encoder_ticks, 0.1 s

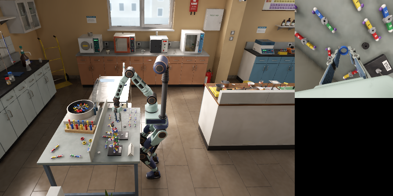R joints 3 33 -3 126 5 20 -77, 411 -36 66, 1 0 -100, -92 39 -1, 33. Torso joints 340. Base. Camera 134 1660 1351, -3 -86 -51, -100 3 1
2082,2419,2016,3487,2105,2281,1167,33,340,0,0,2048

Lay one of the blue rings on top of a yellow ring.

2012,2395,1977,3397,2121,2401,1280,26,340,0,0,2048
